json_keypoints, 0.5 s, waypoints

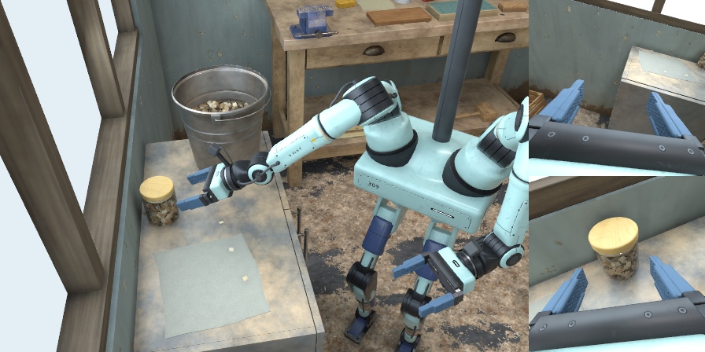R 461 -462 908, 42 -79 -44, -88 -47 0, 94. L 413 140 894, 80 -56 -22, -57 -82 1, 94. Camera 1086 274 1748, -61 -47 -64, -59 81 -3
{"right": {"points": [409.7, -367.2, 960.9, 510.9, -435.4, 908.4, 410.4, -489.2, 908.3]}, "left": {"points": [317.4, 207.3, 920.2, 380.3, 93.0, 895.0, 445.8, 186.4, 893.3]}}

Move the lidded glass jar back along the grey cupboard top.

{"right": {"points": [387.0, -323.2, 1000.5, 488.0, -391.9, 948.2, 387.3, -445.3, 948.1]}, "left": {"points": [317.7, 207.4, 920.3, 380.6, 93.1, 895.1, 446.1, 186.5, 893.4]}}
